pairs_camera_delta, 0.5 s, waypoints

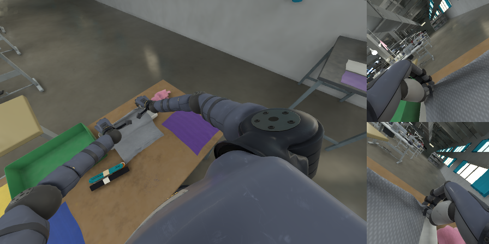R -311 -110 879, -35 24 90, -66 -75 -6, 0, tips 17 44 122, 22 58 125, 4 55 124, -13 51 122, -27 53 110. L -463 30 764, -35 24 91, 66 75 5, 0, tips 16 -43 123, 22 -55 126, 4 -52 124, -13 -48 121, -27 -50 110. Base. Head -40 56. Camera 750, 0 -56 -83

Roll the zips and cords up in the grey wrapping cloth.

R: position x=-1 y=+1 z=+1 rotation rx=+0.1 ry=+0.0 rz=+0.1 thumb thumb_x=+1 thumb_y=+12 thumb_z=-5 index index_x=-1 index_y=-11 index_z=-4 middle middle_x=+0 middle_y=-4 middle_z=-2 ring ring_x=+0 ring_y=+1 ring_z=+0 little little_x=+0 little_y=+0 little_z=+0 | L: position x=-1 y=+0 z=+1 rotation rx=+0.2 ry=+0.0 rz=+0.0 thumb thumb_x=+1 thumb_y=-15 thumb_z=-6 index index_x=-2 index_y=+13 index_z=-5 middle middle_x=+0 middle_y=+4 middle_z=-2 ring ring_x=+0 ring_y=+0 ring_z=+0 little little_x=+0 little_y=+0 little_z=+0 | base forward=+0 left=+0 turn_left=+0.0
